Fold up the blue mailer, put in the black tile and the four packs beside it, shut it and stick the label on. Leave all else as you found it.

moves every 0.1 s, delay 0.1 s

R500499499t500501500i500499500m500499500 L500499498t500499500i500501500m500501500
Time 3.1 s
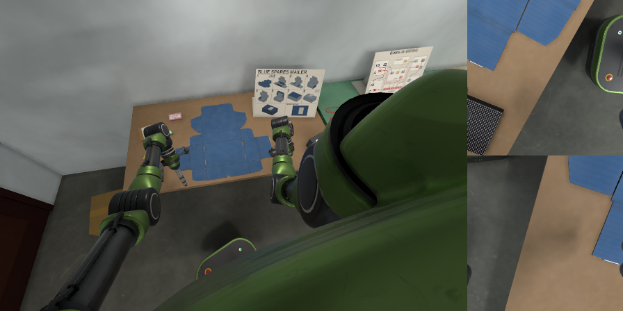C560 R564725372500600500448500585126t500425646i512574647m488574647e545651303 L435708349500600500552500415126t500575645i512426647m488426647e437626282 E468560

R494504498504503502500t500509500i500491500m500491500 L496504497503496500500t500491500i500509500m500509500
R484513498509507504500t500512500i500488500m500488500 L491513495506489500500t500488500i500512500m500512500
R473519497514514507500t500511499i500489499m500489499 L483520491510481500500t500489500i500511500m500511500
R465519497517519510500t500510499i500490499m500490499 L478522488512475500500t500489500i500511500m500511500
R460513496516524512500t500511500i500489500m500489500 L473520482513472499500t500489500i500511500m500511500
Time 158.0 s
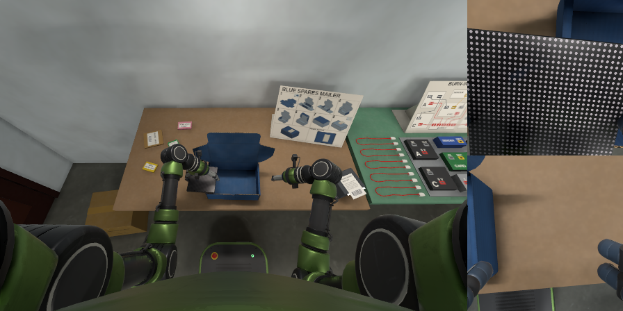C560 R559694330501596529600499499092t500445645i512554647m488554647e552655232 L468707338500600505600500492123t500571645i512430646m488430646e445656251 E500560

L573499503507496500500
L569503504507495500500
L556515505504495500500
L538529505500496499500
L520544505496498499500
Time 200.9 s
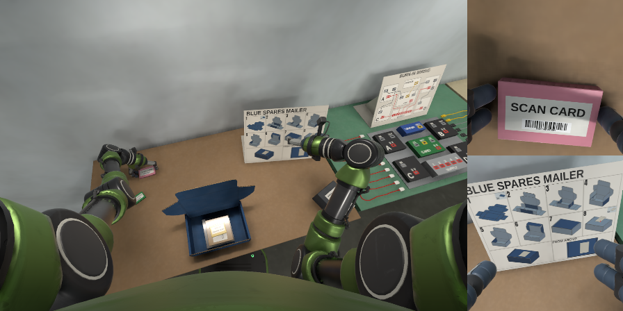C560 R565643348500571571600499500085t500448646i512550647m488550646e556656246 L383734361498600503594501533086t500552645i512451646m488447646e412637292 E500560

Lt500497501i500501500m500506501
Lt500498500m500506500
hold
hold
Lt500498501m500506501
L501501499m500506501
hold
Lt500499500
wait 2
L501500499t500496500i500502500m500502500
L501499499t500491501i500506500m500506500
Lt500487500i500510500m500510500
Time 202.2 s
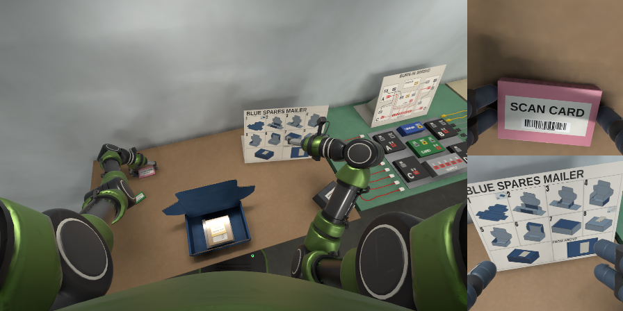C560 R565643348500571571600499500085t500448646i512550647m488550646e556656246 L383734361497600502594502533083t500552645i512452646m488452646e412637292 E500560

Lt500486500i500511500m500511500
Lt500485500i500512500m500511500
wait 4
L501499498
hold
hold
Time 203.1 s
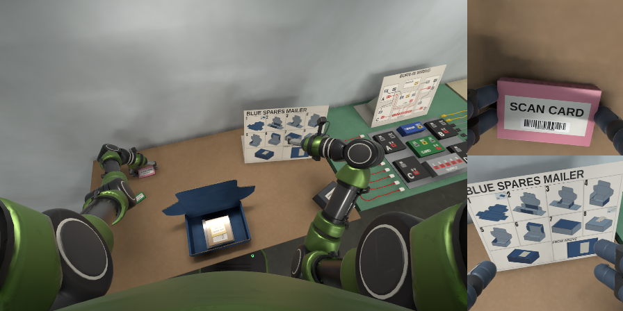C560 R565643348501571571600499500085t500448646i512550647m488550646e556656246 L383734360498600502594502533080t500550645i512453647m488453647e412637291 E500560

L501499498
hold
hold
L501487499
L502473499501500500500
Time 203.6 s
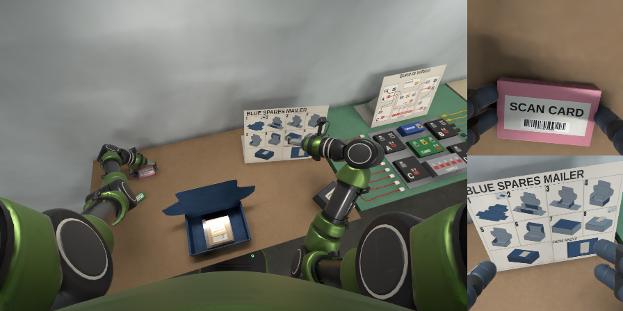C560 R565643348501571571600499500085t500448646i512550647m488550646e556656246 L383734360498600502594501533080t500550645i512453647m488453647e413638290 E500560

L506458499503501500500
L514450498505502500500
L524445496509505501500
L533443493512506502500
L538443491515507502500
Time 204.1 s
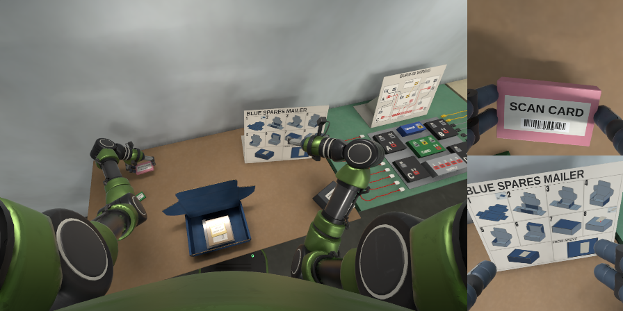C560 R565643348501571571600499500085t500448646i512550647m488550646e557656246 L387717360497600508595500531080t500550645i512453647m488453647e421646280 E500560

L539443489515507502500
L539443489515507502500
L539443489515507502500
L539443490515507502500
L539443490515507502500
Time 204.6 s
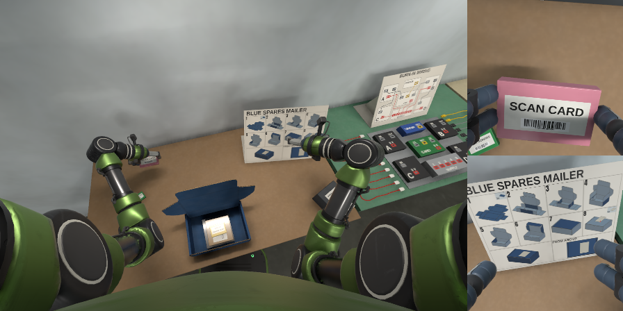C560 R565643348501571571600499500085t500448646i512550647m488550646e556656246 L403692356495595531598498520080t500550645i512453647m488453647e434654263 E500560

L539443490516507502500
L539443490516507502500
L539443490516507502500
L538444490516507502500
L537445489515507502500
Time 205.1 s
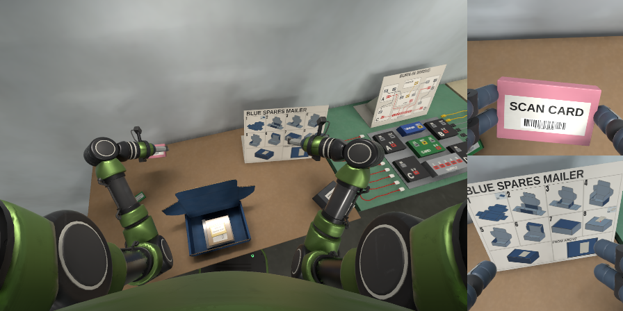C560 R565643348501571571600499500085t500448646i512550647m488550646e556656246 L421666352497585553600498510080t500550645i512453647m488453647e441656252 E500560

L535447489514507502500
L529455490512505501500
L523467492510504501500
L513481495
L506491497
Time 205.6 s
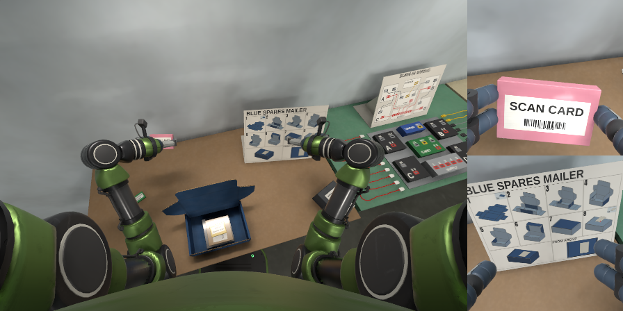C560 R565643348500571571600499500085t500448646i512550647m488550646e556656246 L435645349499572569600500501080t500550645i512453647m488453647e444656247 E500560

hold
hold
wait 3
L499500499
hold
hold
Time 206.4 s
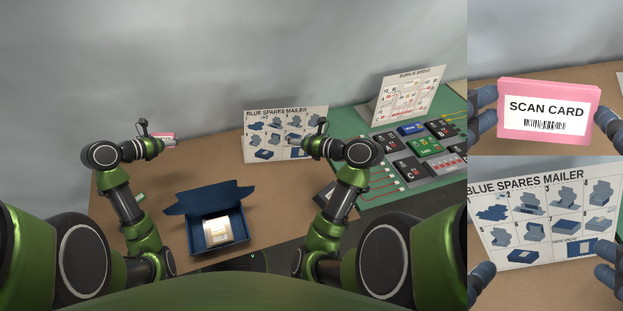C560 R565643348500571571600499500085t500448646i512550647m488550646e556656246 L436643348500571571600500500080t500550645i512453647m488453647e445656246 E500560

hold
hold
B499503506
B496509516
B493517527
B490523538
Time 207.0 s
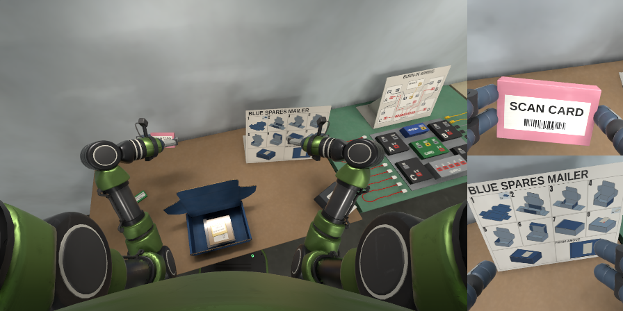C560 R564643348500571570600500500085t500448646i512550647m488550646e555656246 L436643348500571570600501500080t500550645i512453647m488453647e443656246 E500560

B487529549
B484534558
B482539565
B480542571
B479545576
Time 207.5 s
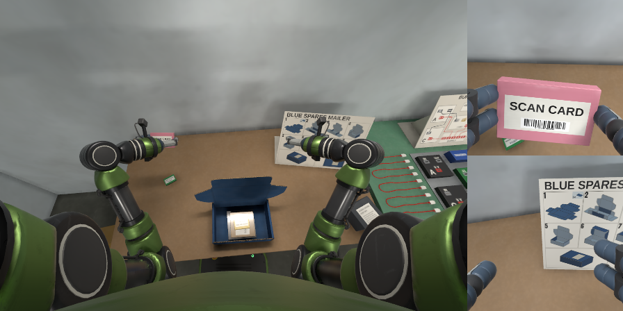C560 R565643348500571571600500500085t500448646i512550647m488550646e556656245 L436643348500571570600500500080t500550645i512453647m488453647e445656246 E500560

B478546579
B477547581
B477546580
B478545578
B480543574
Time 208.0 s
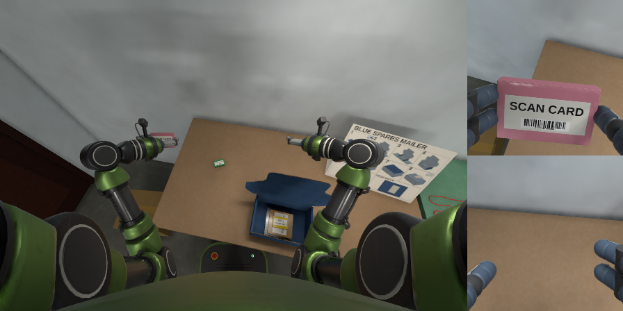C560 R565643348501571570600499500085t500448646i512550647m488550646e557656245 L436643348500571570600500500080t500550645i512453647m488453647e445656245 E500560

B481540569
B483536561
B486531553
B489526543
B491520533
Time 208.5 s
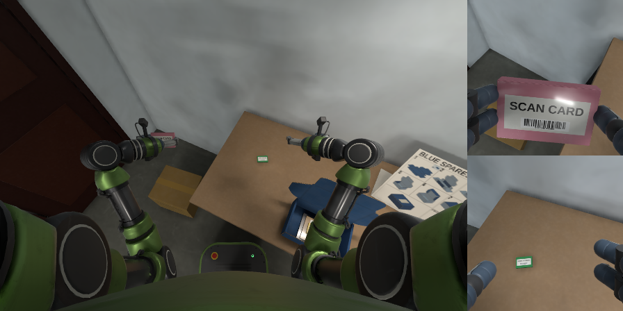C560 R565642348501571571600499500085t500448646i512550647m488550646e557656246 L437643348500571571600500500080t500550645i512453647m488453647e446656246 E500560

B494513522
B498506510
hold
hold
hold
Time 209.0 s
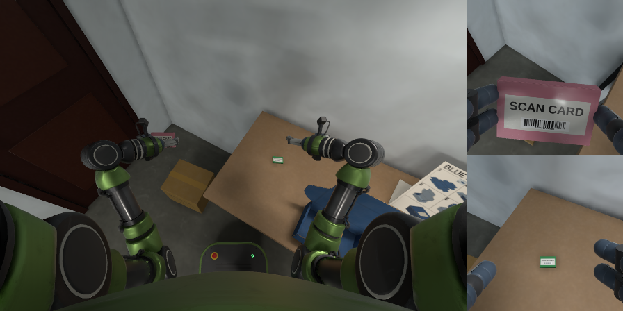C560 R565642349501571571600499500085t500448646i512550647m488550646e557656247 L437643349500571571600500500080t500550645i512453647m488453647e446656247 E500560

hold
hold
hold
hold
hold
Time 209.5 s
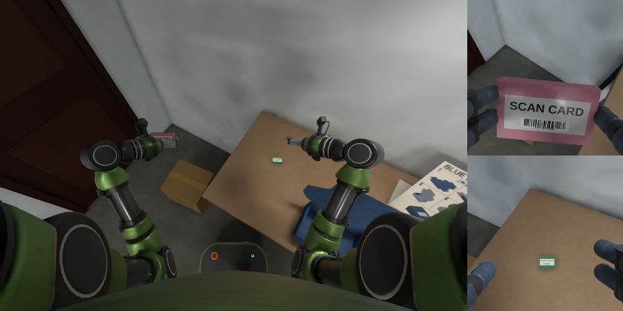C560 R565643348500571571600499500085t500448646i512550647m488550646e556656246 L436643348500571571600500500080t500550645i512453647m488453647e445656246 E500560

hold
R500512504497500500500
R499525510494501500500
R498542517491501501500
R498554522488502501500
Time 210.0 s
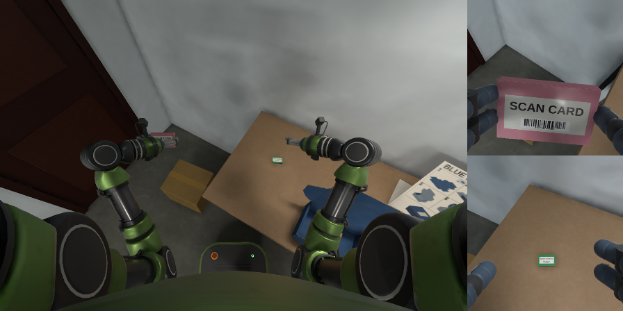C560 R565647350501573568600499500085t500448646i512550647m488550646e556656247 L436643348500571571600500500080t500550645i512453647m488453647e445656246 E500560

R498562525486502501500
R498565526486502500500
R498565526486502500500
R498565525486502500500
R498564525486502500500
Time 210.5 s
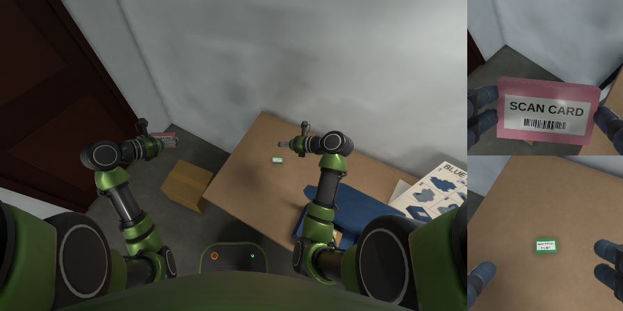C560 R564674361501585552600500497085t500448646i512550647m488550646e558656253 L436643348500571571600500500080t500550645i512453647m488453647e445656246 E500560

R498564526486502500500
R497564526486502500500
R497562524486503500500
R497552519489502500500
R498539514491502499500
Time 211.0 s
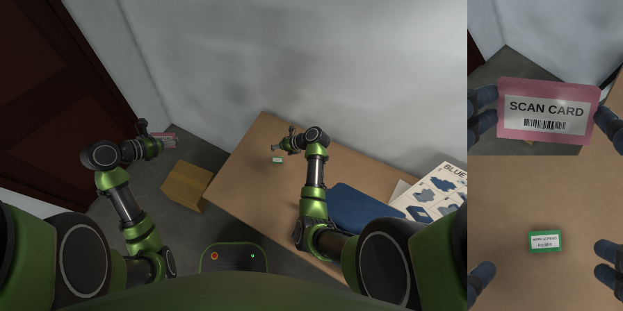C560 R563703372502595532600500493085t500448646i512550647m488550646e561653269 L436643348500571571600500500080t500550645i512453647m488453647e445656246 E500560

R499522507
hold
R500501499
hold
hold
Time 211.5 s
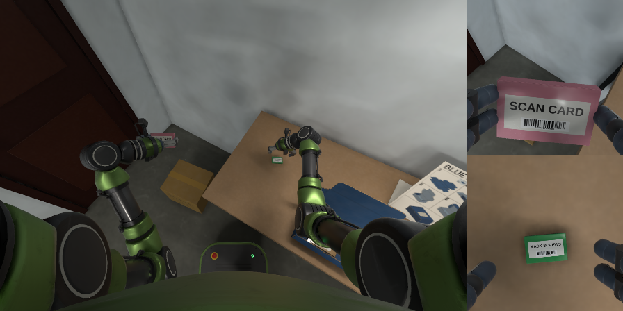C560 R563714376504597524600498492085t500448646i512550647m488550646e562650276 L436643348500571571600500500080t500550645i512453647m488453647e445656246 E500560

hold
hold
hold
R500499500
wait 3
R500510500496500501500
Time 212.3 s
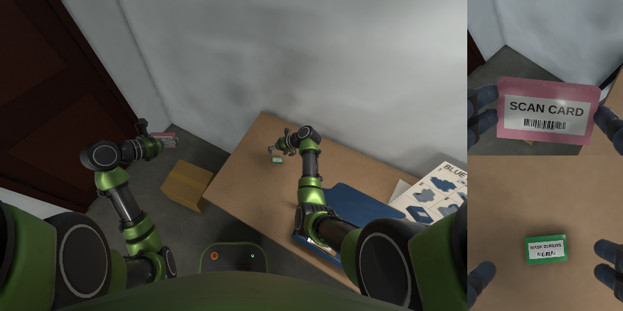C560 R563714376504597524600498492085t500448646i512550647m488550646e562650277 L436643348500571571600500500080t500550645i512453647m488453647e445656246 E500560

R500521501491500501500
R501533503486500501500
R501537503485500501500
R501533502488500501500
R501526500492500501500
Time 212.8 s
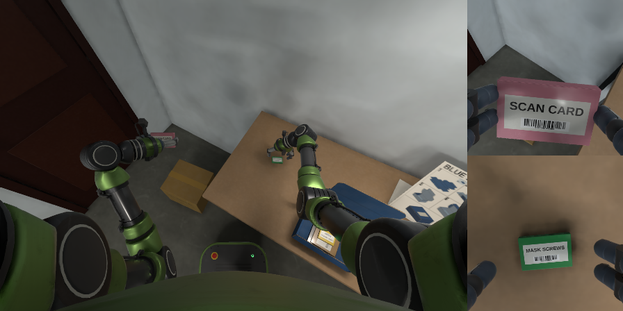C560 R563726377502600508600498492085t500448646i512550647m488550646e564645288 L436643348500571571600500500080t500550645i512453647m488453647e445656246 E500560

R500520499
R500517498
R500511498
hold
hold
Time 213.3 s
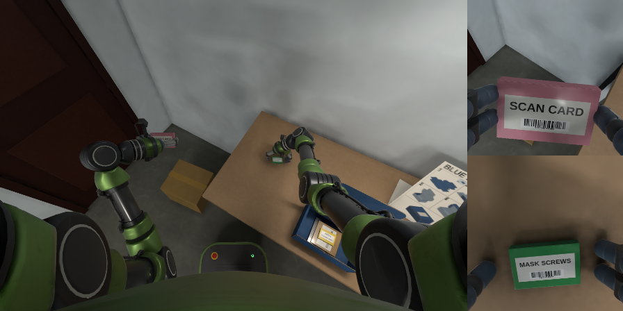C560 R563734377501600503600499492085t500448646i512550647m488550646e566639298 L436643348500571571600500500080t500550645i512453647m488453647e445656246 E500560

Rt500504500i500497500m500495500
Rt500512500i500489500m500488500
Rm500488500
Rt500512500i500489500m500488500
Rt500512500i500489500m500489500
Rt500511500i500495500m500495500
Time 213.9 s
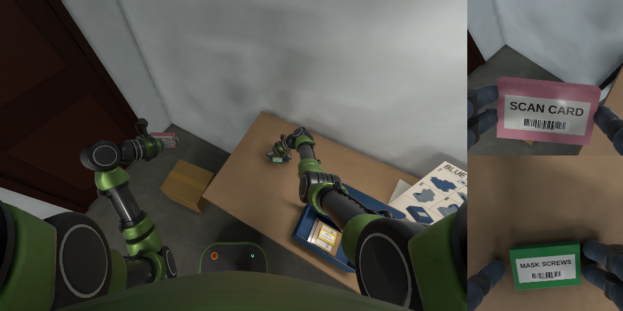C560 R563734377501600503600499492065t500457646i512540647m488539646e566638298 L436643348500571571600500500080t500550645i512453647m488453647e445656246 E500560

Rt500505500i500495500m500495500
Rt500503499i500497499m500498499
Rt500507498i500493498m500494499
Rt500513498i500490498m500491499
R500498498m500491499
R500488498t500513498m500490499
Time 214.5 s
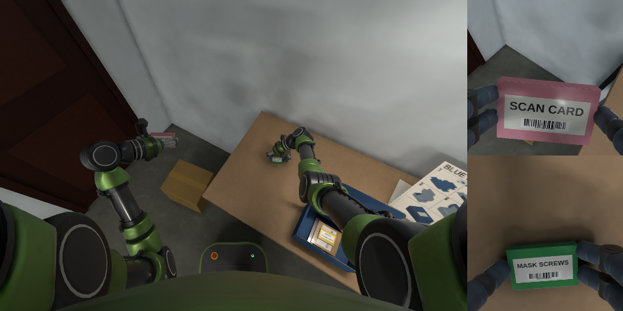C560 R563734377501600503600499492055t500462645i512535646m488534646e566638298 L436643348500571571600500500080t500550645i512453647m488453647e445656246 E500560

R500474498i500490498
R501458497503500500500
R502447492506500500500
R503440486511499500500
R504436479514498500500
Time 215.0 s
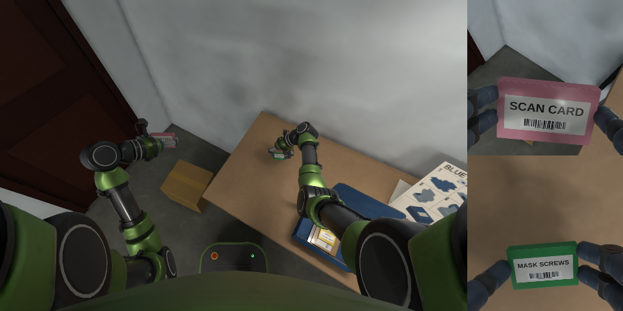C560 R563719376501600508600499492055t500462645i512535646m488534646e564644289 L436643348500571571600500500080t500550645i512453647m488453647e445656245 E500560

R504435475516498500500
R504435473517498500500
R503435473517498500500
R503435473517498500500
R503435473518498500500
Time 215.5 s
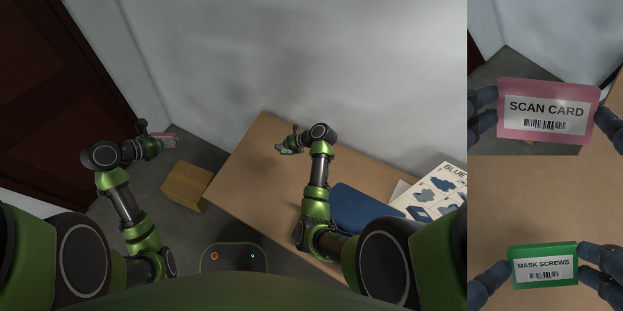C560 R565690366501595532600500495055t500462645i512535646m488534646e561653267 L436643348500571571600500500080t500550645i512453647m488453647e445656246 E500560

R503435474518498500500
R503435474518499500500
R504435474518499500500
R504437474518499500500
R503440475517498499500
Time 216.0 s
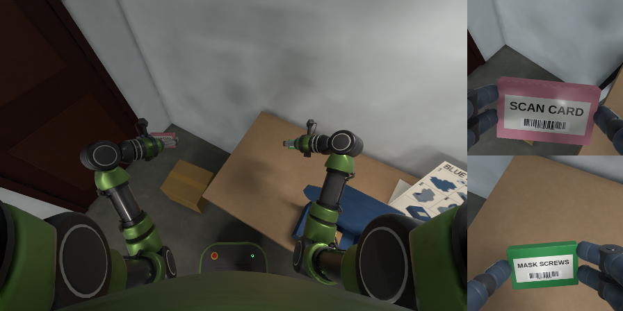C560 R566661355501582557600501497055t500462645i512535646m488534646e558656252 L436643348500571571600500500080t500550645i512453647m488453647e445656246 E500560

R502449479514499499500
R501461484511499499500
R501478490
R500490495
R500497498
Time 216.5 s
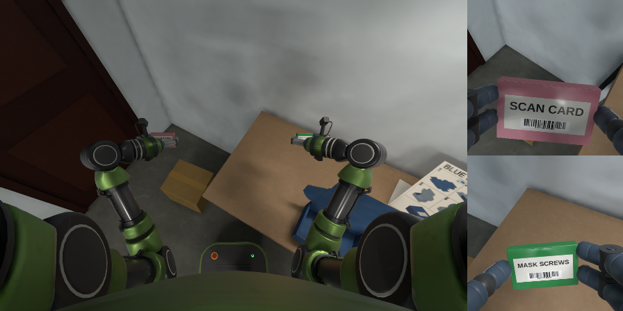C560 R567643348501571571600500499055t500462645i512535646m488534646e557656247 L436643348500571571600500500080t500550645i512453647m488453647e445656246 E500560

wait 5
R500499498
hold
hold
B499498497
B494491487
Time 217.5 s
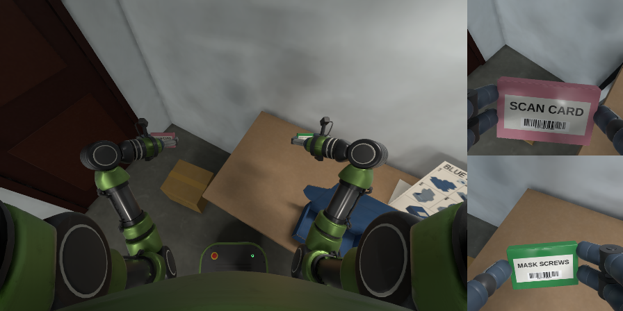C560 R567643348501571571600500499055t500462645i512535646m488534646e556656247 L436643348500571571600500500080t500550645i512453647m488453647e445656246 E500560

B487482473
B480472459
B475464446
B470457436
B466453430
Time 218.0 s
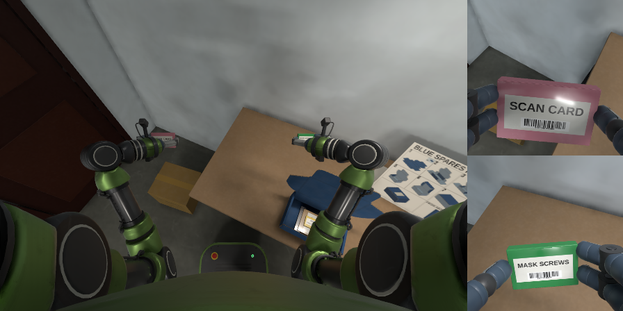C560 R568642347501571570600499499055t500462645i512535646m488534646e559656245 L437643347500571570600500500080t500550645i512453647m488453647e447656245 E500560

B463451426
B463451424
B464453426
B467456432
B471461440
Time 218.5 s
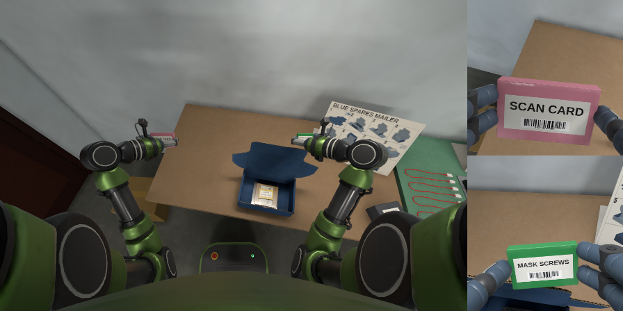C560 R567643348501571571600500499055t500462645i512535646m488534646e555656246 L436643348500571571600500500080t500550645i512453647m488453647e444656246 E500560

B477467450
B483475462
B489484476
hold
hold
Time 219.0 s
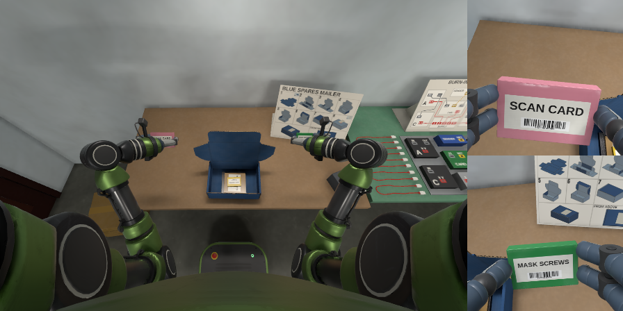C560 R566643349500571571600500499055t500462645i512535646m488534646e554656248 L435642349500571571600501500080t500550645i512453647m488453647e442656247 E500560

hold
hold
hold
hold
hold
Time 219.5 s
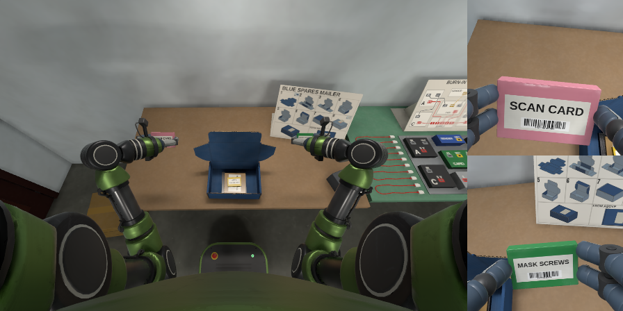C560 R568643348501571570600500499055t500462645i512535646m488534646e557656246 L437643348500571570600500500080t500550645i512453647m488453647e446656246 E500560

hold
hold
L500501500
L508508499498500500500
L519517497495500500500
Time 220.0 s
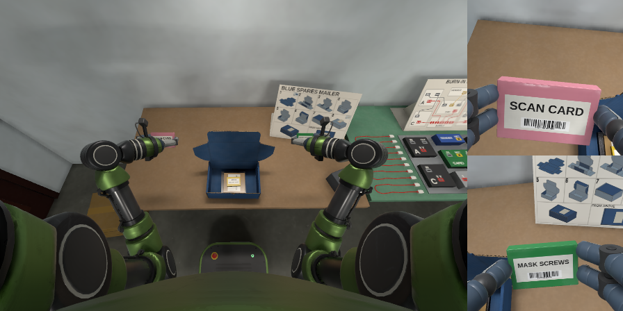C560 R567643348501571571600500499055t500462645i512535646m488534646e557656247 L436643349500571571600500500080t500550645i512453647m488453647e445656246 E500560

L532530496491500500500
L541538496488500499500
L546545496486501499500
L547547496486501499500
L548547496486501500500
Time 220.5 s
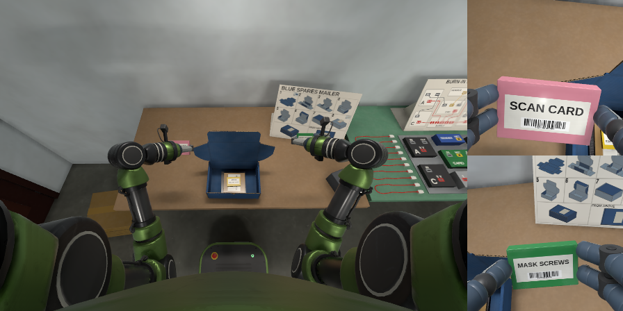C560 R567643348501571571600500499055t500462645i512535646m488534646e556656247 L450656347500580560600500500080t500550645i512453647m488453647e446656241 E500560

L548547495487500500500
L548547495487500500500
L548547495487500499500
L548547495487500499500
L549547495487500499500
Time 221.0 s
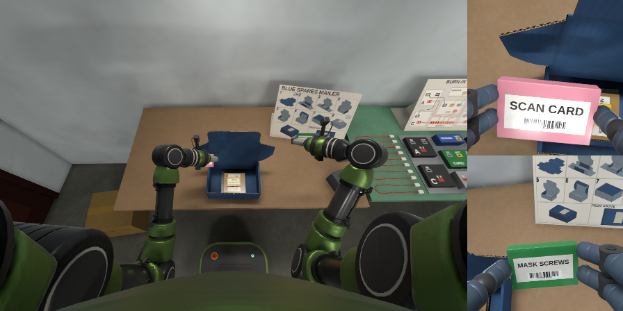C560 R567643348501571571600500499055t500462645i512535646m488534646e556656247 L471678345500591542600500500080t500550645i512453647m488453647e445656241 E500560

L549546495487500500500
L548546494487500500500
L546546495487500500500
L542548496487500500500
Ri500490499m500489497 L529549499487500499500
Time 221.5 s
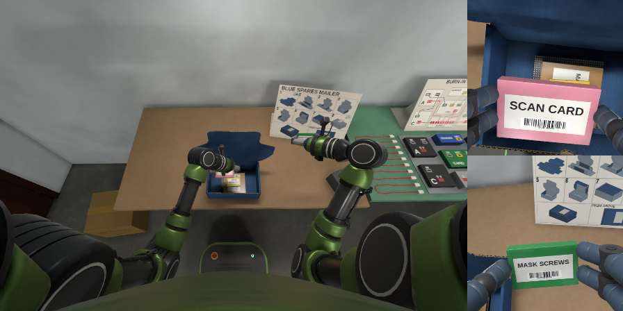C560 R567643348501571571600500499055t500462645i512535646m488534646e556656247 L493700343499597522600501500080t500550645i512453647m488453647e446656250 E500560

L516548502487500499500
L505540504489500499500
L501531503493500499500
L499523501
L499519499t500490500i500509500m500509500
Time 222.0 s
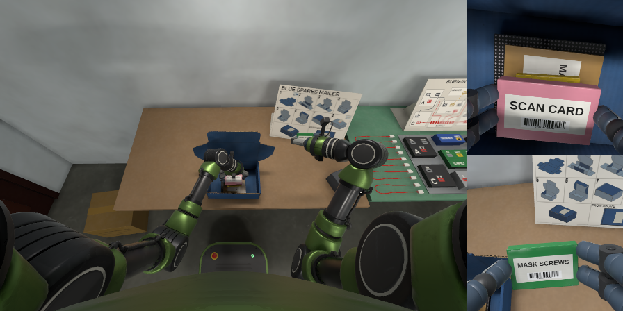C560 R567643348501571571600500499055t500462645i512535647m488534646e556656246 L501720343499600504600501500080t500550645i512453647m488453647e451655261 E500560

L499511499t500497500i500503500m500503500
L499505499500500500500t500501500i500499500m500499500
Lt500502500i500498500m500498500
Lt500503500i500497500m500496500
Lt500504500i500496500m500496500
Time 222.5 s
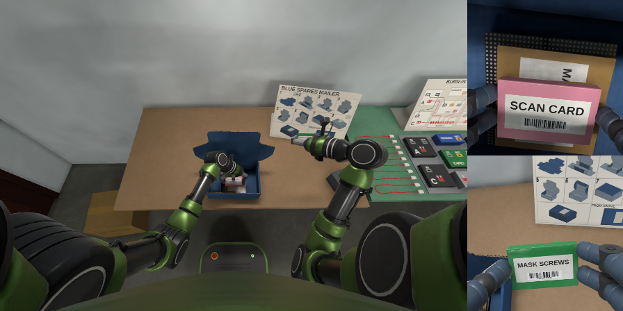C560 R567643348501571571600500499055t500462645i512535647m488534646e556656246 L501725343499600503600501500084t500553645i512451647m488451647e452654262 E500560

Lt500508500i500490500m500491500
Lt500506500
hold
Li500498500
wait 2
R489509498497500500500 L500487498502500500500
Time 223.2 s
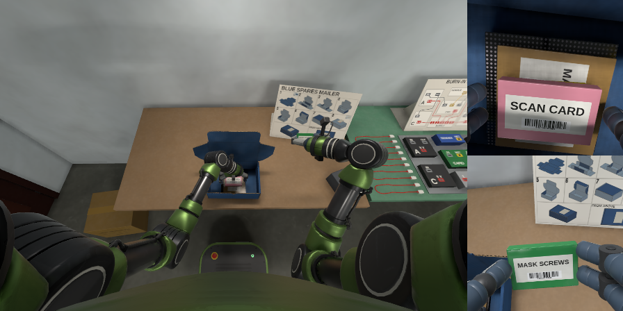C560 R567643348501571571600500499055t500462645i512535647m488534646e556656246 L501725343499600503600501500101t500560645i512441647m488442647e452654262 E500560

R478520498494500500500 L499472496504500500500
R463534496490500500500 L496455491509500500500
R454542495487499500500 L489447487513500500500
R448548494486499500500 L469455485512500500500
R447550494485499500500 L448468486508500499500
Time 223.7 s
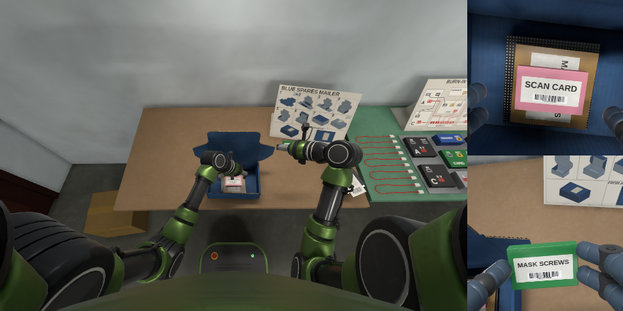C560 R554655347501579561600500499055t500462645i512535647m488534646e555656242 L498709340499599515600501500101t500560645i512441647m488442647e449656254 E500560

R447551494485499500500 L432480488505500499500
R447551495485500500500 L427484489504500500500
R447551495486500500500 L426485489504500500500
R446550495486500500500 L427484488504500501500
R446550493486499500500 L428484487504500501500
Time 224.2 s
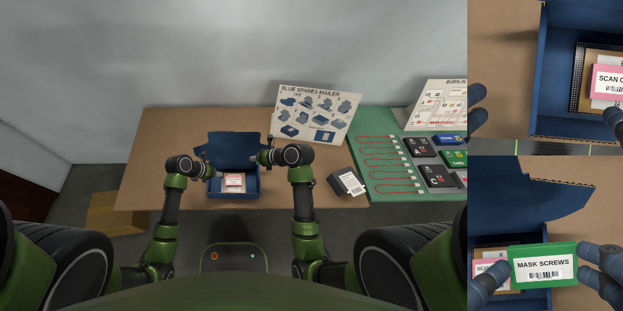C560 R531679345501591541600499500055t500462645i512535647m488534646e556656241 L469700336501597523600499500101t500560645i512441647m488442647e444656239 E500560

R446550493486499500500 L431484487504500501500
R447550493486500500500 L440487489504500501500
R449550494486500500500 L454490491503500501500
R458551497485500500500 L473495494
R469550500484500500500 L488497497
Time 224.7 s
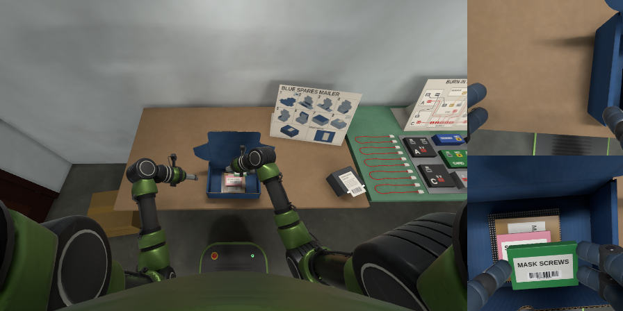C560 R507702342502598520600498500055t500462645i512535647m488534646e554656249 L443694332501596529600499499101t500560645i512441647m488442647e448655234 E500560

R483543503486500501500
R493535503490501501500
R499527502
R501522500t500509499i500493499m500492499
R501513499t500503500i500497500m500497500
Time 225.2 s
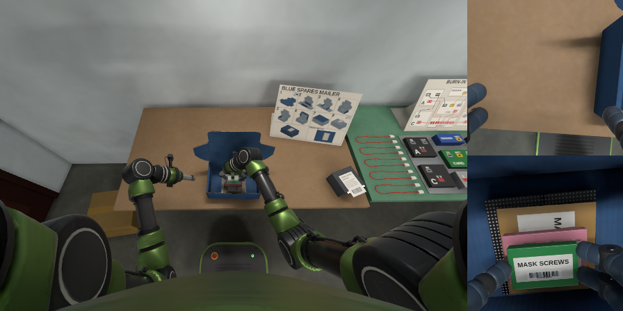C560 R501719343502600503600498500055t500462645i512535647m488534646e549655261 L441694331500596529600500499101t500560645i512441647m488442647e449655234 E500560

Rt500499500i500501500m500501500
Rt500498500i500502500m500502500
Rt500497500i500503500m500503500
Rt500496500i500504500m500504500
Rt500492500i500509500m500509500
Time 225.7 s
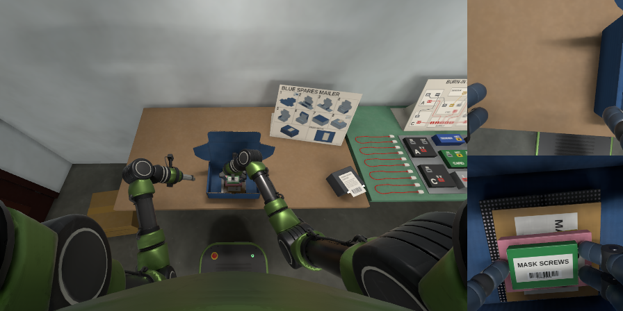C560 R501722343502600504600498500061t500459645i512537647m488537646e549654261 L441694331500596529600500500101t500560645i512441647m488442647e449655234 E500560

Rt500494500
hold
hold
hold
Rm500501501
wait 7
R501487497502500500500 L504496506501501498500t500490500i500508500m500508500
